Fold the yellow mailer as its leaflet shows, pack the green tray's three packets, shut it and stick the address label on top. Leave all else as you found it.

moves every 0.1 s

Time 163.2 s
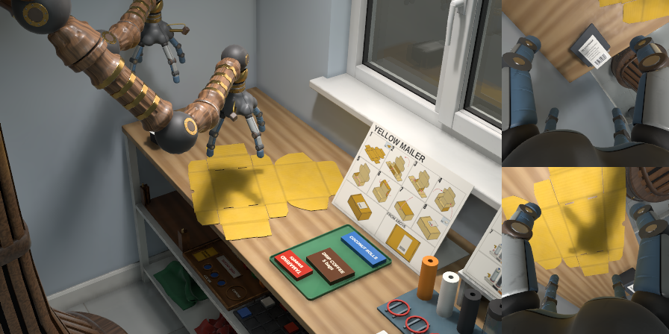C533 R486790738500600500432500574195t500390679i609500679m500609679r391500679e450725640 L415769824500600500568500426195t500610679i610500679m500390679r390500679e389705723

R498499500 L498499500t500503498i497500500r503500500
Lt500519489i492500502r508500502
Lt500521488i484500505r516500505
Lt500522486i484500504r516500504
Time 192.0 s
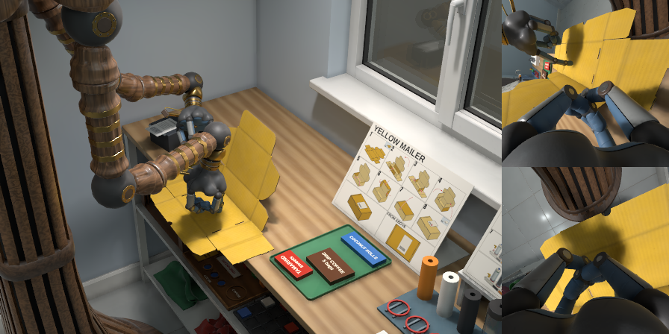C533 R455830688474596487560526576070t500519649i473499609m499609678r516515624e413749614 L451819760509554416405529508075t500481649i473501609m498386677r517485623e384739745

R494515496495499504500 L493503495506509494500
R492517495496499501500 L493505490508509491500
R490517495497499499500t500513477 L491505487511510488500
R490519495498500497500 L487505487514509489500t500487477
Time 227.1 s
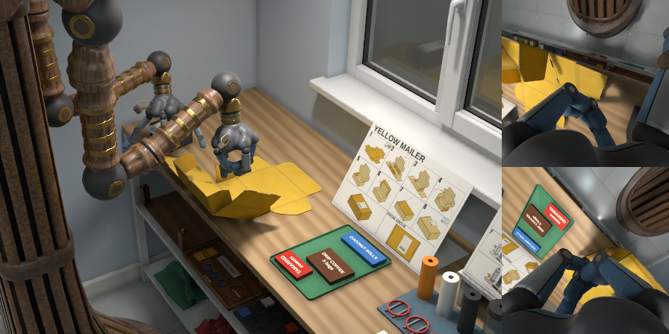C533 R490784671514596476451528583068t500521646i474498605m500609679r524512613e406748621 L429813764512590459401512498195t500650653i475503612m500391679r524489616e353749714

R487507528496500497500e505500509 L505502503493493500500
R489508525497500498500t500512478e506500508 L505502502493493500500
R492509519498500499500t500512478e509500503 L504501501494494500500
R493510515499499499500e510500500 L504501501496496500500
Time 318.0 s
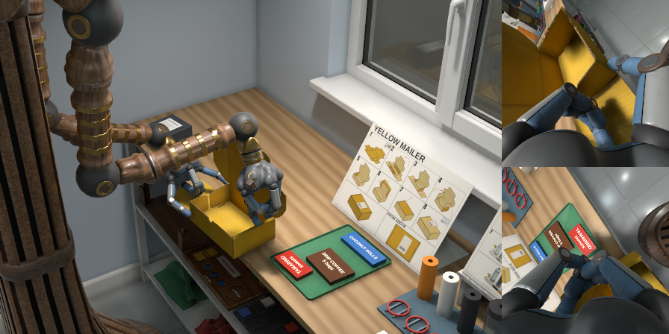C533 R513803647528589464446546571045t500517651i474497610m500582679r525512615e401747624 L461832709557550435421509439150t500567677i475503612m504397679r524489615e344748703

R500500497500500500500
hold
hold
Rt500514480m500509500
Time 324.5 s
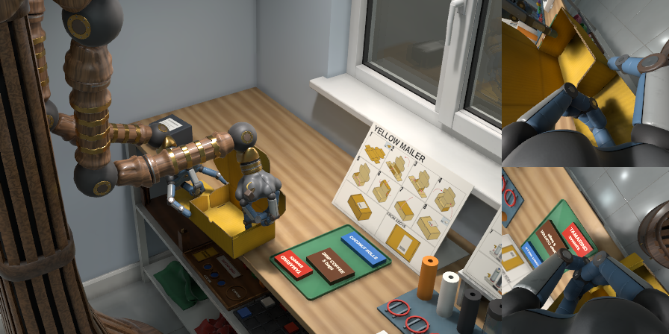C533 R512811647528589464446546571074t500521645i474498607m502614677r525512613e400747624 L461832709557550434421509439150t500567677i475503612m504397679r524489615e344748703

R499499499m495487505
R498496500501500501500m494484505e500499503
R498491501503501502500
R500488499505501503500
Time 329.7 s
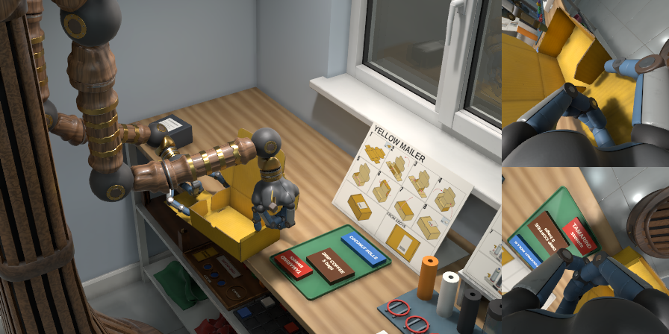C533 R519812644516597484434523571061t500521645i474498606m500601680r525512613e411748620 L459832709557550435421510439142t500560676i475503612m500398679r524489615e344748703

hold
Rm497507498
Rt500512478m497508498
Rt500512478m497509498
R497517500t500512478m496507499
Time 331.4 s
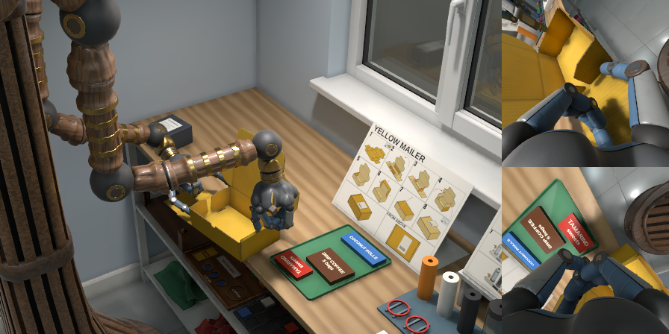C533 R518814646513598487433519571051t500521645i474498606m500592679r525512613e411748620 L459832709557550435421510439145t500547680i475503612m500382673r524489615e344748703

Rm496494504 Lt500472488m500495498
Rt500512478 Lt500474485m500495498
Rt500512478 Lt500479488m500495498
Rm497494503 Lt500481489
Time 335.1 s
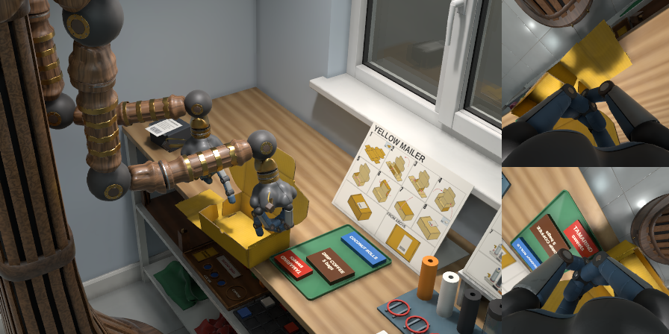C533 R519815644520595477436531570057t500522645i474498605m500598680r525512612e408748621 L464815706504600496433506574085t500480646i474501610m500375671r524487613e357749712

R499498500t500512478m500503501 L529530467
R499498500 L522540475t500488479r502505499
R499498500t500512478m500504500 L515544482
R499498500m500505499 L510540487
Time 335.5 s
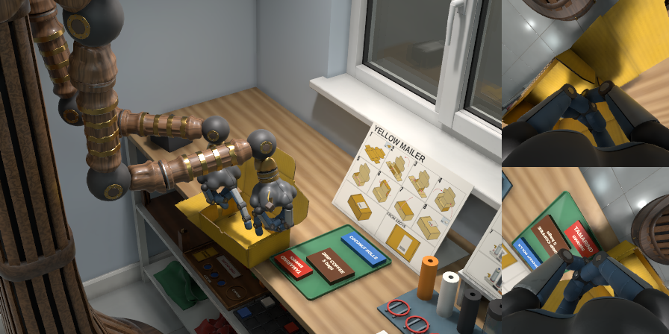C533 R520814644521595477436531570061t500522645i474498606m500602680r525512612e408748621 L475831694503600496433505574085t500480645i474501609m500375671r524487613e370747713

R499498500t500512478m500506499 L507530489
Rt500512478m500505499 L505519491t500487480
Rm500504499 L504508493t500488479
Rt500512478 L504502495
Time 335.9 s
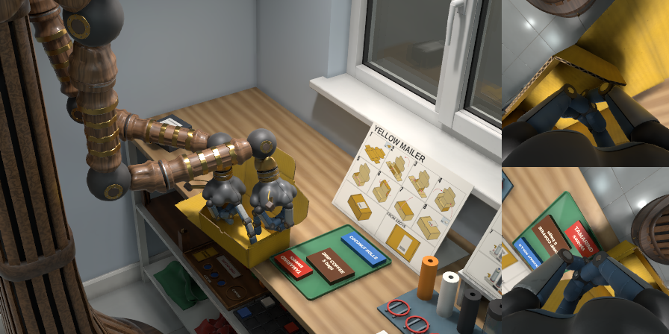C533 R520814644521595477436531570067t500522644i474498606m500608679r525512612e408748621 L479840690504600495433506574085t500480647i474501609m500375671r524487614e376746713

Rm500502500 L504500495t500488479
Rt500512478 L504500495
R499499500 L504500495t500488480
Rt500512478 L503499496
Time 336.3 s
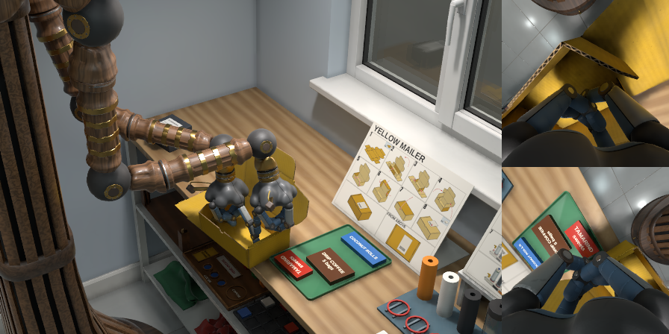C533 R520814644521595477436531570069t500522645i474498606m500610679r525512612e408748621 L481840688505600495433507574085t500480645i474501609m500375671r524488613e379745713

Rt500512478 L500499498
hold
Rt500512478 Lt500488479
hold
Rt500512478 L499500500t500488480
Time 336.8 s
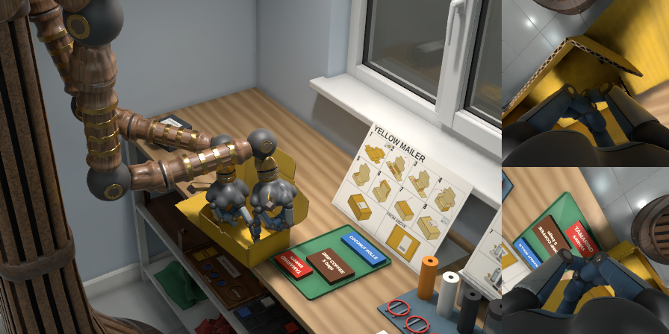C533 R520813644521595477436531570069t500522644i474498606m500610679r525512612e408748621 L481840687505600495433507574085t500480646i474501609m500375671r524488613e379745713

Rt500512478
L498499501
Rt500512478 L497499501
Lt500488479
Rt500512478
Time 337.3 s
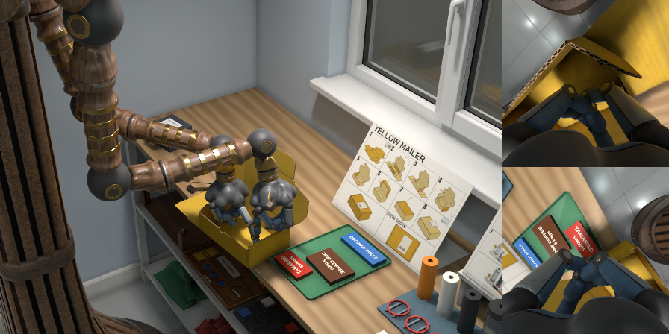C533 R520813644521595477436531570069t500522644i474498606m500610679r525512612e408748621 L481840687505600495433507574085t500480645i474501609m500375671r524488613e378745713

Rt500512478 Lt500488480
L499498501
R500501497501501500500 L497490504502501502500
R501502493501502501500t500512478 L494480508505502504500
R501503489501503501500 L490471514508503506500t500488479
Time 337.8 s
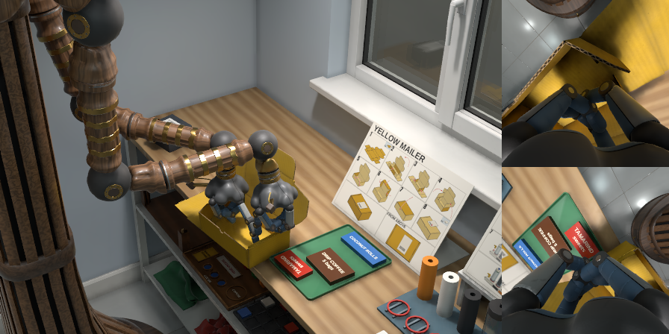C533 R520814642520595477437530572069t500522644i474498606m500610679r525512612e409748621 L480835689502600498434503575085t500480646i474502608m500375671r524488613e378745713

R502506488501503501500t500512478 L484466520511503510500
R500510490500502500500 L475468526516502513500t500488480
R498513493499501498500 L470472530519501515500
R497514496498500498500t500512478 L470479530519500516500
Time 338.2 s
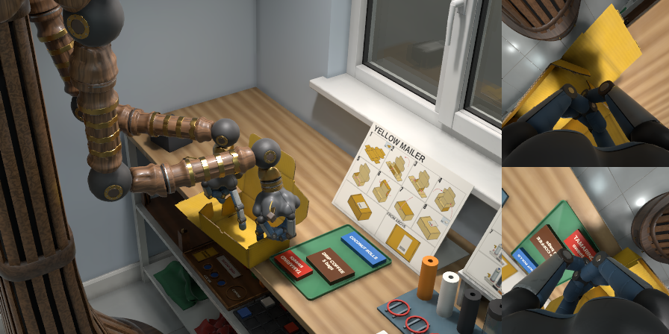C533 R521819638519595477439530574069t500522645i474498605m500610679r525512612e408748621 L469822700485597519438476575085t500480646i474501608m500375671r524488613e379745713

R497513499 L473485527517499515500
R498511500499500499500t500512478e499500503 L479491521514499512500t500488479
R499508500499500499500 L486496514511500509500
R499504500 L492498508507500506500t500488480
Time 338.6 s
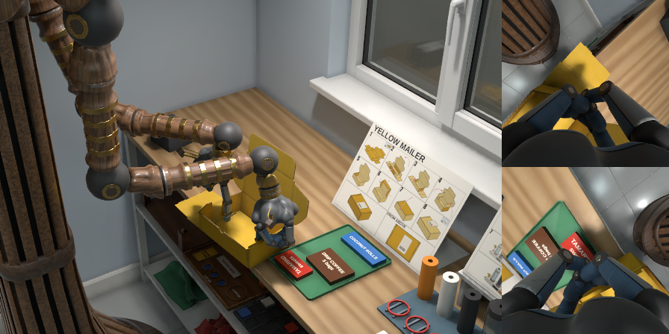C533 R520824637520595475440532573069t500522645i474498605m500610679r525512612e408748622 L460817710469587538444451567085t500480645i474502609m500375671r524488613e382744713

R498501500t500512478
R498499500
Rt500512478
hold
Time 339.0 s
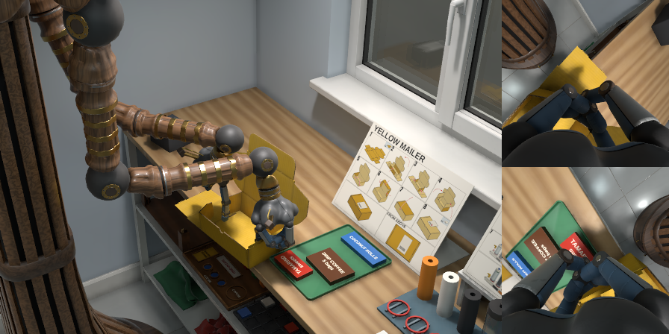C533 R520824637520595475440532573069t500522644i474498605m500610679r525512612e407748622 L459817711467585540445448566085t500480647i474502608m500375671r524488613e384744713

hold
Rt500512478 L499500500t500488479
hold
Rt500512478
Lt500488479
Lt500488479
Rt500512478
Lt500488479m500510505
Rt500512478 Lm500510506
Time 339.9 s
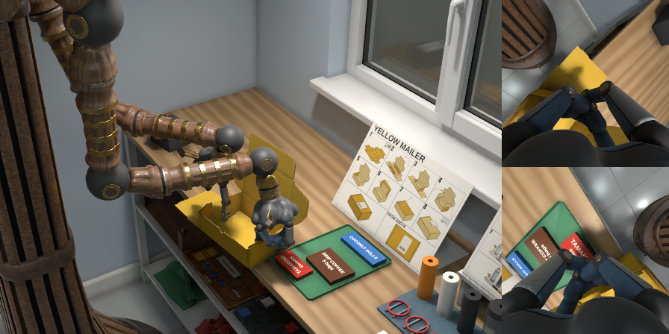C533 R520824637520595475440532573068t500522644i474498605m500610679r525512612e407748622 L459817711467585540445448566085t500480645i474502608m500375671r524488613e384744713

Lt500488479m500510505
Lt500488479m500509504
Rt500512478 Lt500488479m500506503
hold
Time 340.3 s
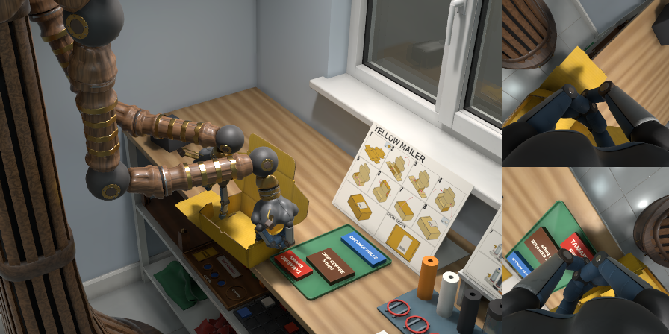C533 R520824637520595475440532573068t500522644i474498605m500610679r525512612e407748622 L459817711467585540445448566071t500480645i474502608m500389678r524488613e384744713

Rt500512478 Lt500488479
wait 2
Rt500512478 Lt500488479
Ri501502508 Lt500488479
Rt500512478
Lt500488479
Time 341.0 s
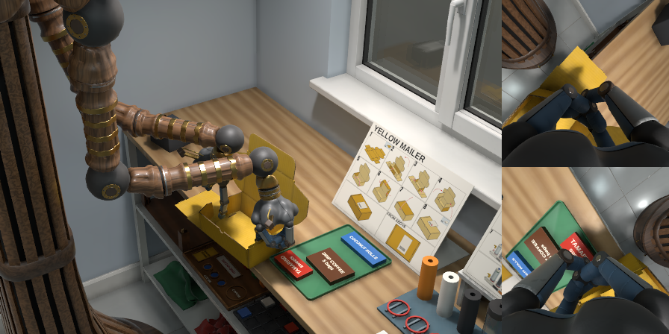C533 R520824637520595475440532573068t500522645i474498605m500610679r525512612e407748622 L459817711467585540445448566070t500480645i474502608m500390679r524488613e384744713

R499499500500500499500 L498505501
R499500500499500499500t500512478i501502508 L497514502
R499501500499500499500 L497519502t500488479
R500502500499500499500t500512478i500502507 L498519501t500488479
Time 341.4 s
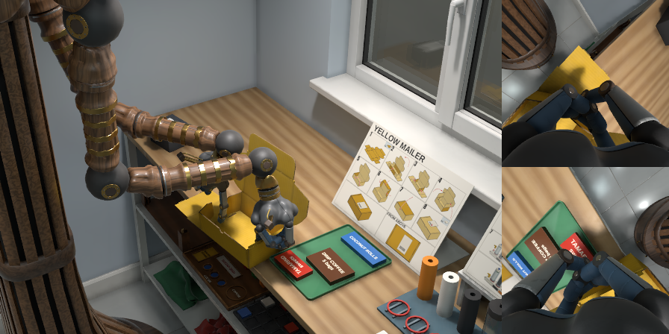C533 R521825637521594474440534573068t500522644i474498605m500610679r525512612e407748622 L459822711466585540445448566070t500480646i474502607m500390679r524488613e384744713

R499502500499500499500 L499517500
R499502500499500499500 L497521501t500488479m499496499
R501501498498500498500t500512478 L494522503m497491497
R504499496497500498500 Lm494486496
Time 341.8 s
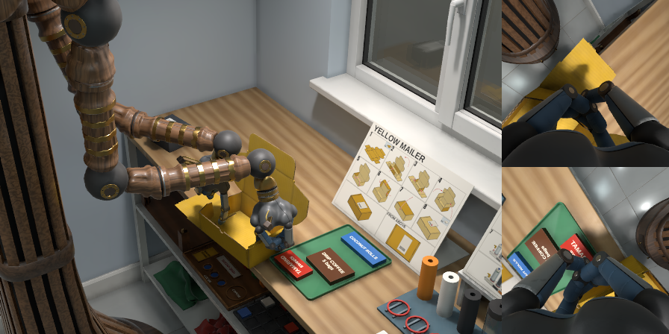C533 R521826637523593472441536572068t500522644i474498605m500610679r525512612e407748622 L461826710472589535443455569058t500480646i474502608m502402682r524488613e382744713

R506497494497500498500t500512478 L492517505t500488479m492484495
R506497493497500498500 L492516504t500488479m490484495
R506497492497500498500m499494502 L492515504
R507496492497500497500t500512478m499490504 Lt500488479m490485494
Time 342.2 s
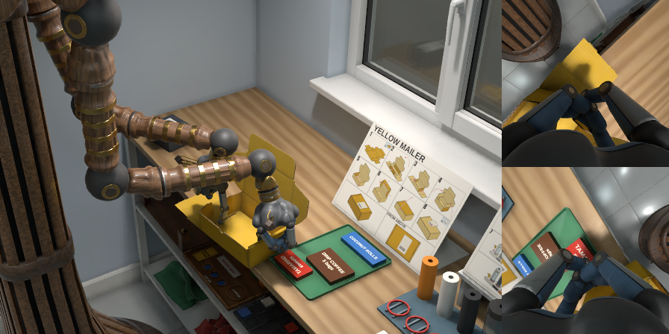C533 R523825634525592469441540570078t500522645i474498604m500619675r525512612e408748621 L460826711474591533443458570060t500480645i474502608m501400680r524488613e379745714

R508496491497500497500m499486506 L494515504m490485494
R508496490497500497500t500512478m499484507 L494514504m490486495
R508497491497501497500m499482508 L494514503t500488479m490493498
R506498493 Lt500488479m491502502
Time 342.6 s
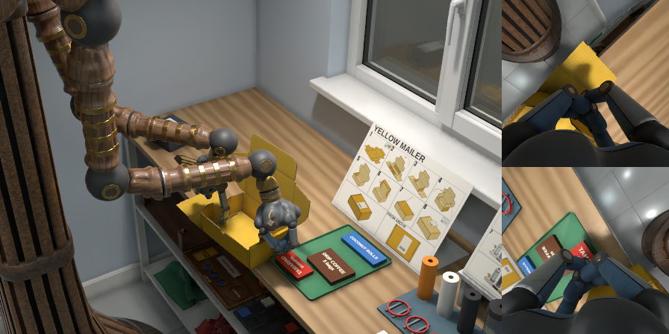C533 R525824632528590467442543569084t500522645i474498604m500626672r525512612e408748621 L460826712474591533443458571066t500480646i474502607m499394677r524488613e379745714

Lm493506503
Rt500512478 Lt500488479m494506504
Rt500512478 Lm495506504
R505500494 Lm496506504
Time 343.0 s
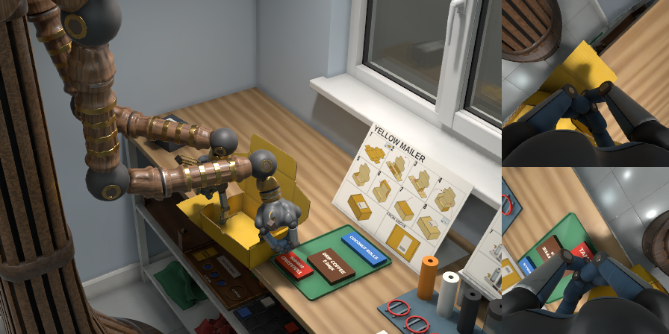C533 R525824632528590466442543569085t500522644i474498605m500627671r525512612e408748621 L460826711474591532443458571064t500480646i474502607m499396678r524488613e379745714

R506503492 Lt500488479
R506505492t500512478 Lt500488479m497506504
R506508492
R506510492t500512478 L493514503t500488479
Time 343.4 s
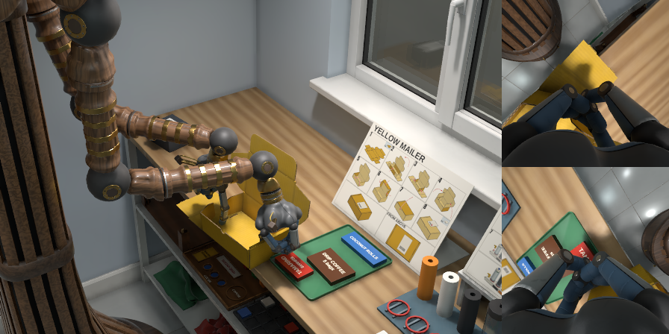C533 R525825632527591468442542570085t500522644i474498605m500627671r525512612e409748620 L460826711474591532442459571064t500479645i474502608m500396680r524488613e379745714

R506511492 Lm496505503
R505510492 Lm496504503
R505508491495501496500 L493515503510499509500m495503502
Rt500512478 Lt500488479m495500501
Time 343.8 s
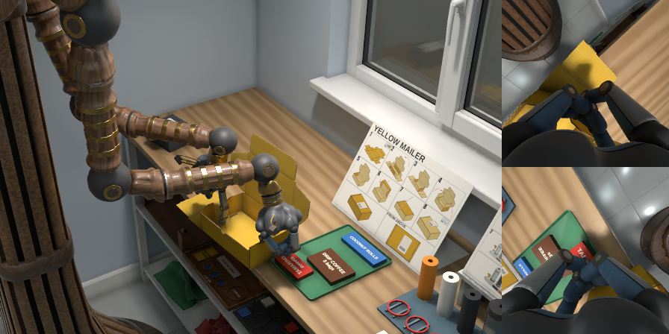C533 R525827632526592470441540570083t500522644i474498605m500625671r525512612e410748620 L460826712475591532442459571065t500480646i474502607m500396681r524488613e379745714

Rt500512478 L493515502m494497500
R506507492 Lt500488479m494494498
R504507494495501496500 Lm494491497
R500507498497501497500 Lm494488496
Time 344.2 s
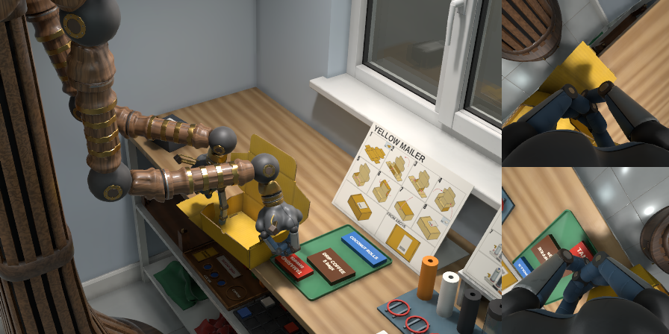C533 R525827632525592470441539571082t500522644i474498604m500623672r525512612e410748620 L459826712474591532442459571066t500480646i474502607m500394680r524488613e379745714

R497506502498501499500t500512478 Lm494487495
R496505504499501500500t500512478 Lt500488479m495485494
R495501506500501500500
R494496507502501501500 Lt500488479
